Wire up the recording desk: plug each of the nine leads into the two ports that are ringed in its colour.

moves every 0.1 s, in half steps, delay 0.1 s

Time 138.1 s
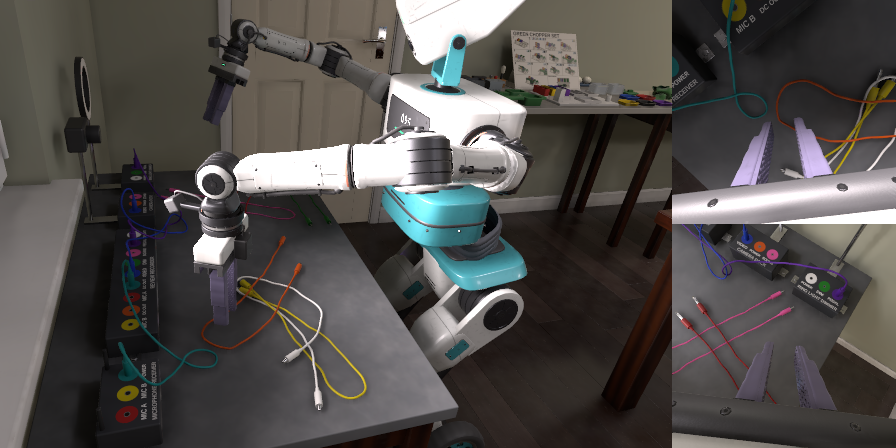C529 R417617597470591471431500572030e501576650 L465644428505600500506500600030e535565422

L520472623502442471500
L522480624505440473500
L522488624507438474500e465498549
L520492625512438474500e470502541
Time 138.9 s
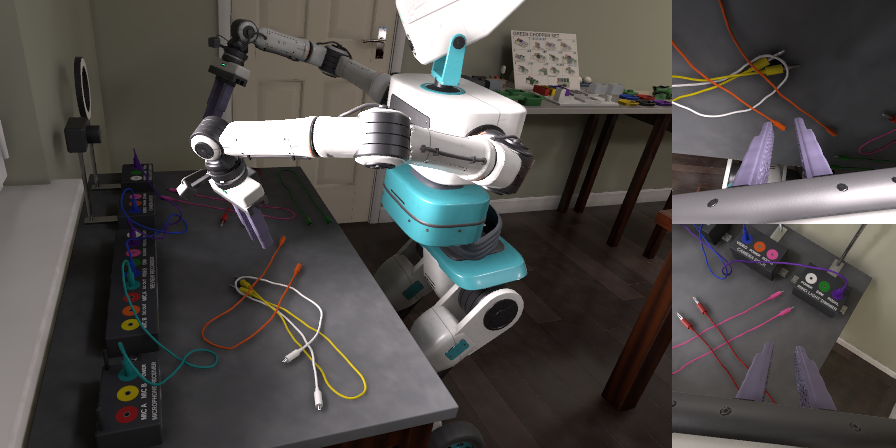C529 R417617597470591470431500572030e501576650 L474640483530589535423500564030e524565437

L520516625525438487500
L520524623527440488500e518512468
L519532608524450491500
L514536584518462496500
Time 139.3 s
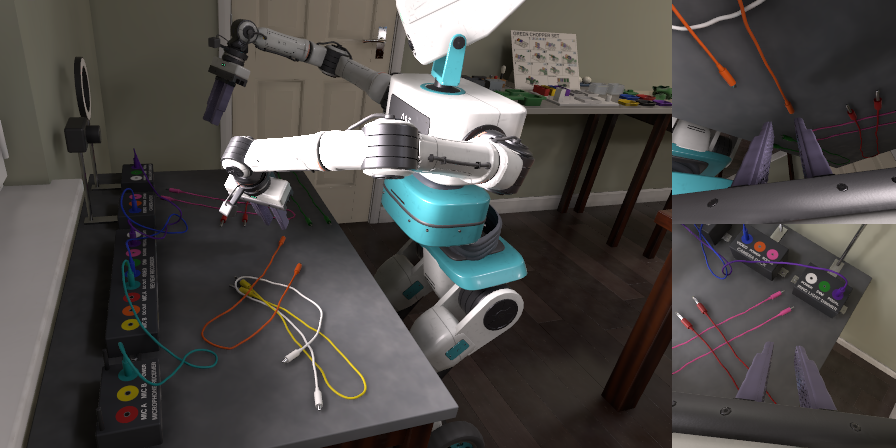C529 R417617597470591470431500572030e501576650 L478645510517578561403501526030e527567431

L507538553511478500500
L503534526504490500500
L502520510
hold
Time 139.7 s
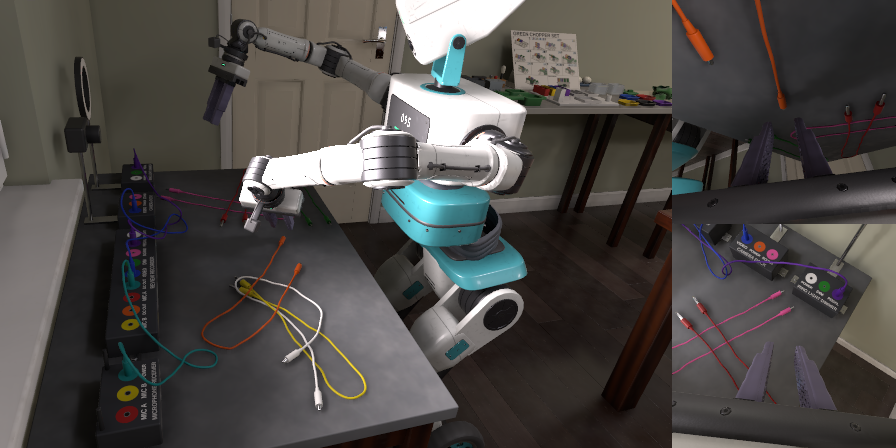C529 R417617597470591470431500572030e501576650 L479651517511575566401501515030e526571431

hold
hold
L498518501501498502500
L500536504500496500500
L500544504500496500500
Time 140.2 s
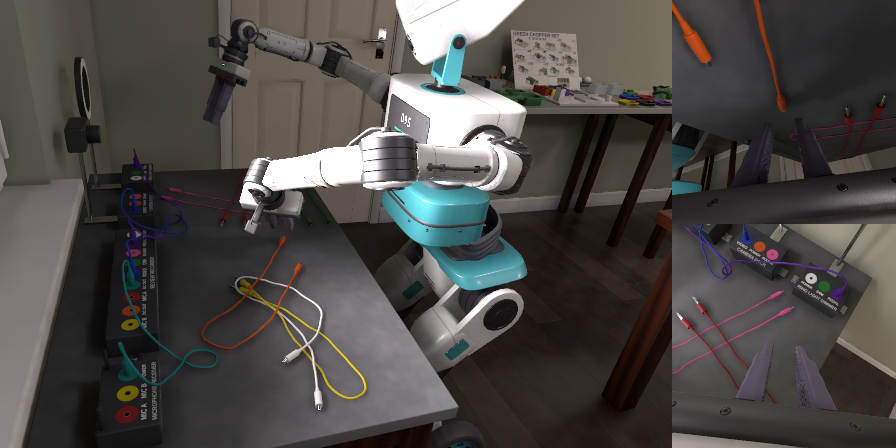C529 R417617597470591470431500572030e501576650 L479654518510575566401500514030e526573431

L499542503
L500532500500498500500
L500520500
hold
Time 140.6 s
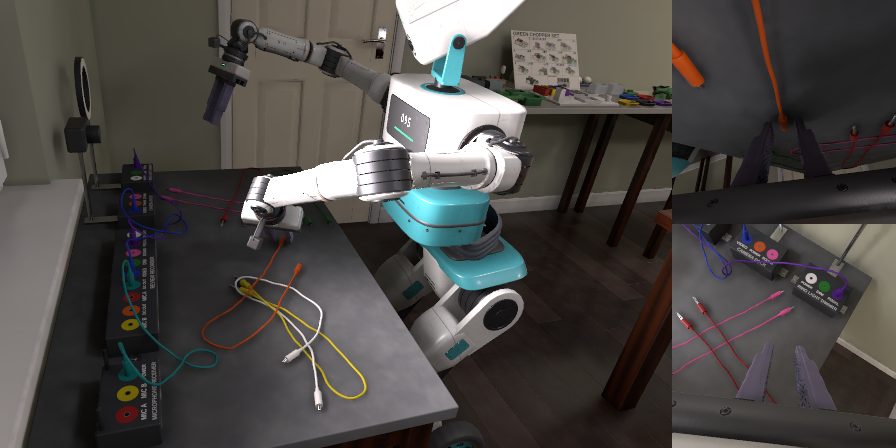C529 R417617597470591470431500572030e501576650 L479662518509574566401500513030e525577431

hold
L500504500500500500470
hold
hold
hold
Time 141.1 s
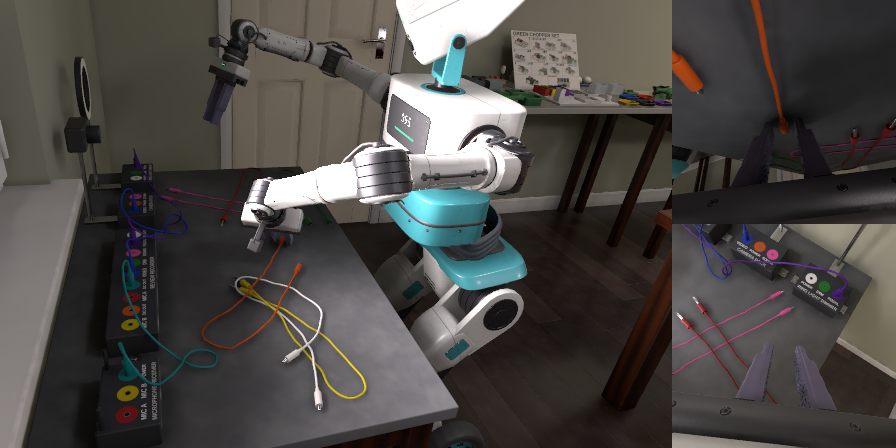C529 R417617597470591470431500572030e501576650 L479662518508574566401500513012e525577431

hold
hold
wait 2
L500484500
L499462498
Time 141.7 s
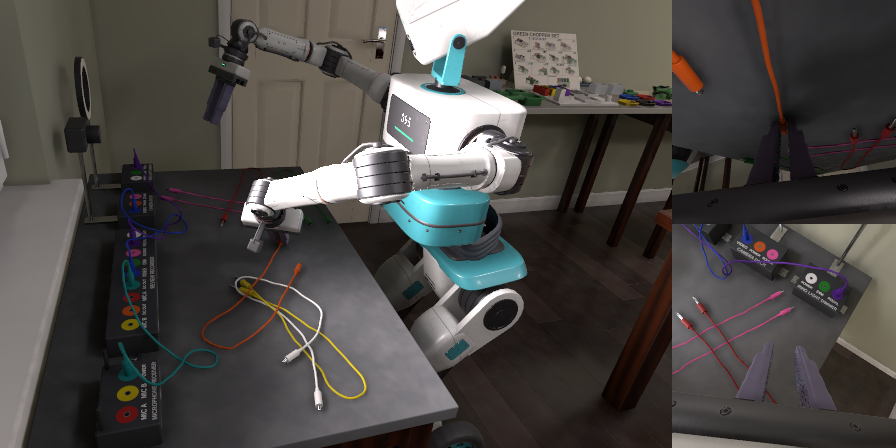C529 R417617597470591470431500572030e501576650 L479662518509574566401500513011e525577431

L491438488496504501500
L482426475490512502500
L467422450476526505500
L454426427465538509500
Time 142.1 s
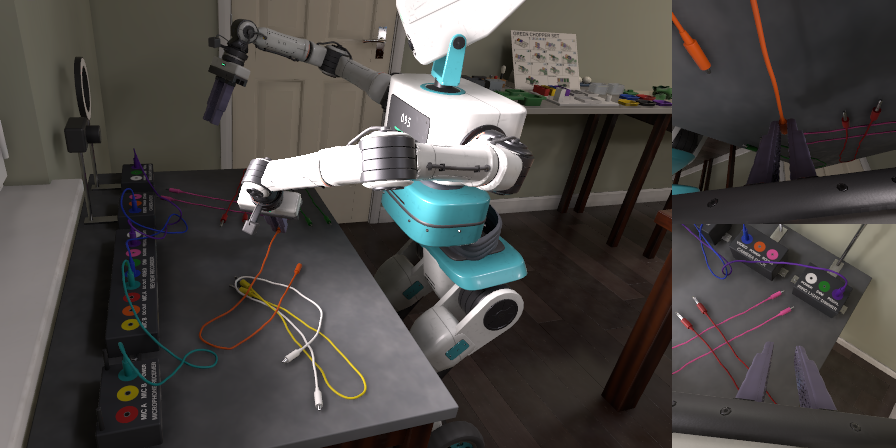C529 R417617597470591471431500572030e501576650 L476648514512578561402500519011e525566434

L446438418461544515500
L445452414458546518500
L444464412457548522500
L444470412460548525500
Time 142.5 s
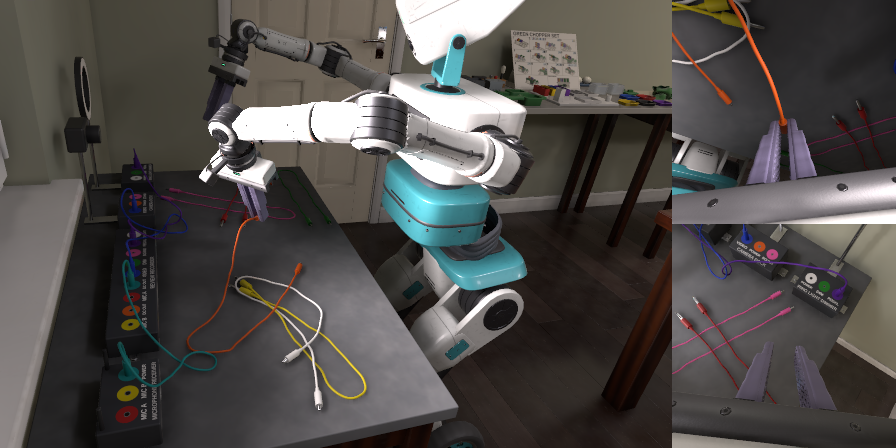C529 R417617597470591471431500572030e501576650 L465635495517594530414500550011e521558447

L444478412464548530500
L444482412466548534500
L444486412469546537500e522464485
L442488413473546538500
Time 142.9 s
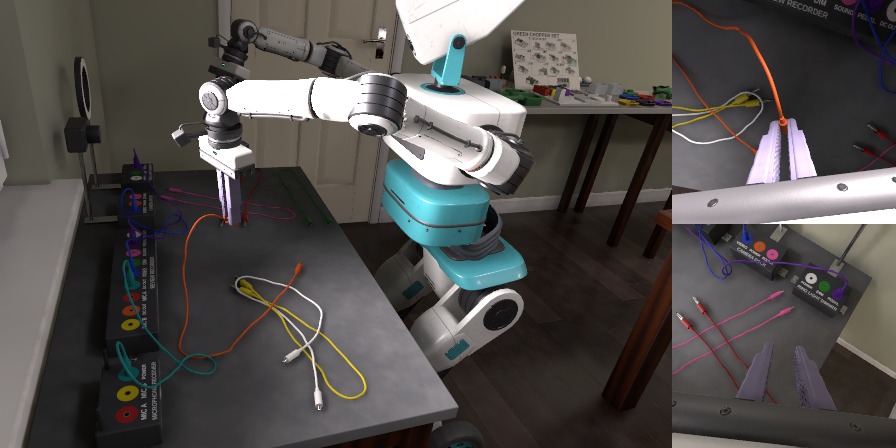C529 R417617597470591470431500572030e501576650 L453630476499600500438500578011e523552448

L442492413478548540500
L443496414482548543500e541494427
L445502414486546543500e547516412
L443506414489546545500
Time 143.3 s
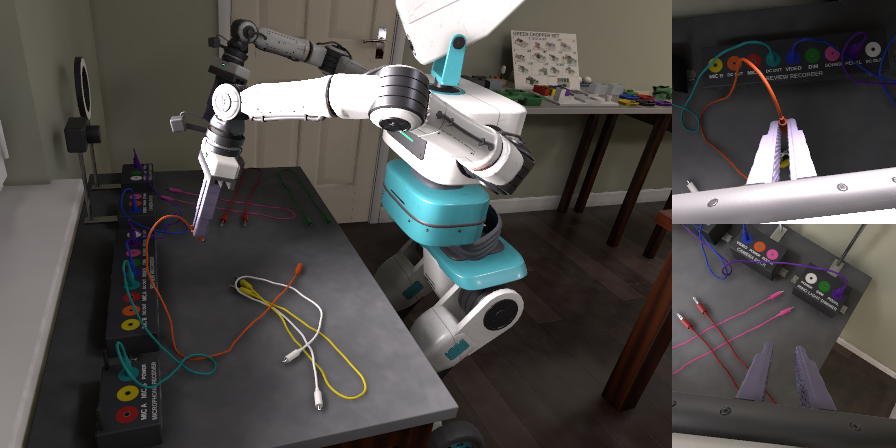C529 R417617597470591470431500572030e501576650 L440629457466594490470500596011e532551434

R500500500502500499500 L440512413493546545500
L441518415500546545500
L445530420503542542500
L450540429502532535500
